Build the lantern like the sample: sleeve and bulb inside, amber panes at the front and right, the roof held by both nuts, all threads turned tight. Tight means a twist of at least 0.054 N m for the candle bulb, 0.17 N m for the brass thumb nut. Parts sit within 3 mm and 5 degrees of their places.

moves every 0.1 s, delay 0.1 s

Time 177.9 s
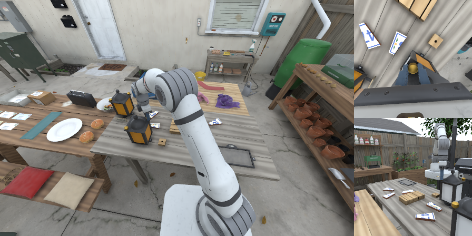C546 R450644387500600500550500414023e501544319

R500500500500557500500
R500500499500557500500
R500500499501558500500
R500500499501558500500
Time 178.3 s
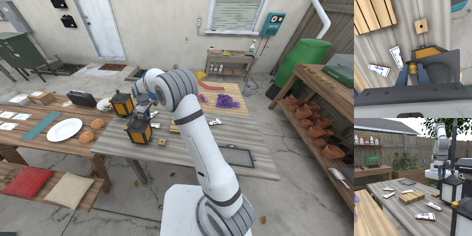C546 R450644387500600500470500405023e501544319

R500500499500557500500
R500500499500557500500
R500500499500557500500
R500500499500557500500
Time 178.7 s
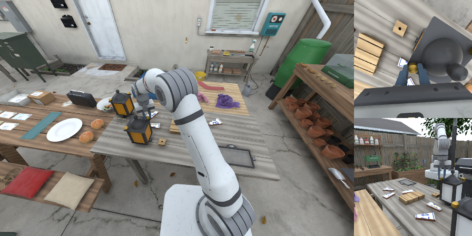C546 R450644387500600500409500458023e501544319

R500500499500557500500
R500500499500558501500
R500500499500558501500
R500500499500557500500
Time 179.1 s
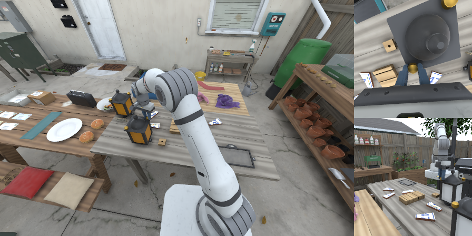C546 R450644387500600500408500538023e501544319

R500500499500557500500
R500500499501558500500
R500500499501558500500
R500500499500557500500
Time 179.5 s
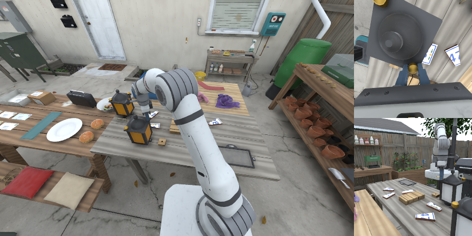C546 R451644387500600500477500597023e501544319

R500500499500557500500
R500500500500554500510
R500500500500536500508
R500500500500513500500
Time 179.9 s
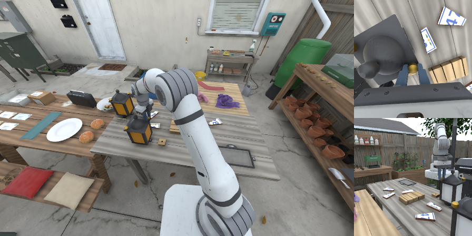C546 R451644387500600500554500584023e501544319

R500500500500483500500
R500500499500460500500
R500500499500449500500
R500500499500447500500
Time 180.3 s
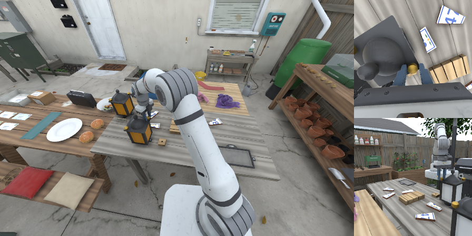C546 R451644387500600500550500587030e501544319

R500500500500447500500
R500500500500447500500
R500499500500448500500
R500499500500448500500
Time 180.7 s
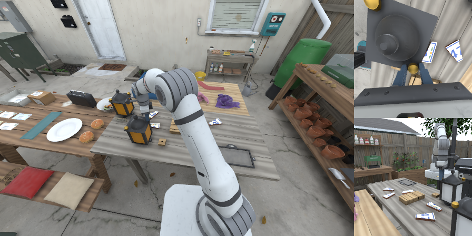C546 R451644387500600500467500594031e501544319

R500500500500447500500
R500500500500447500500
R500500500500447500500
R500500500500448500500
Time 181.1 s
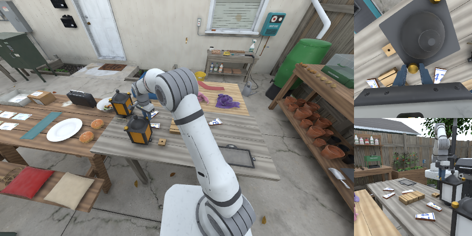C546 R450644387499600500411499545031e501544319

R500500500500448499500
R500500499500447499500
R500500499500447500500
R500500498499447500500
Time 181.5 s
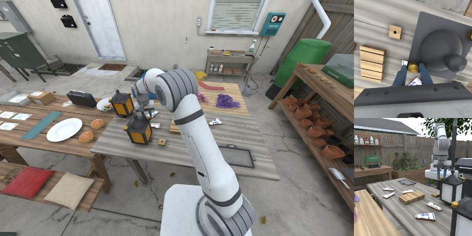C546 R450644387499600501404500471030e501544319

R500500498500447499500
R500500500500447500500
R500500499500447500500
R500500498500448500500
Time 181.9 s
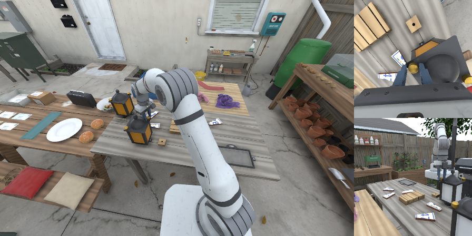C546 R450644387499600500451500413030e501544319

R500500500500448500500
R500500500500450499488
R500500500500466499500
R500499500500485500500
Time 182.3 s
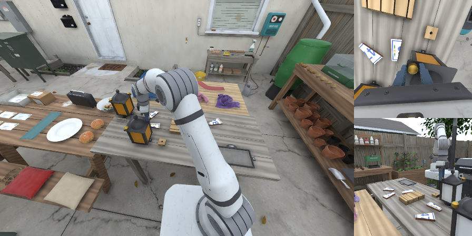C546 R451644387499600500515500401031e501544319

hold
hold
R500499500500500500494
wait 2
R500499500500520500500
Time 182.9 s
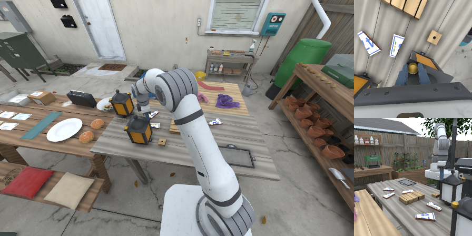C546 R450644387499600500536500407024e501544319

R500499500500540500500
R500499500500550500500
R500499499500550500500
R500499499500550500500
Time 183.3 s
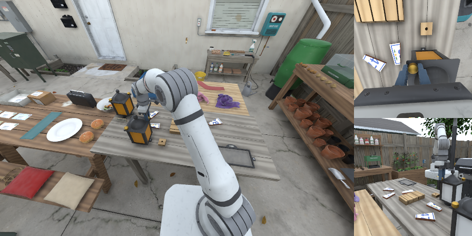C546 R450644387499600500482500402024e501544319

R500499499500550500500
R500499499500550500500
R500499499500550500500
R500499499500550500500
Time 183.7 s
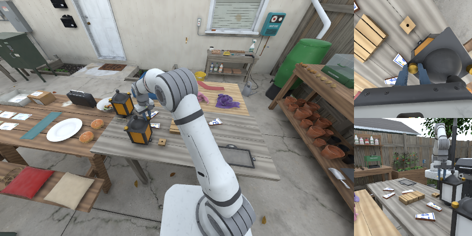C546 R450644387500600500421500438024e501544319

R500499499500550500500
R500499500500550500500
R500499500501550500500
R500499500501551500500
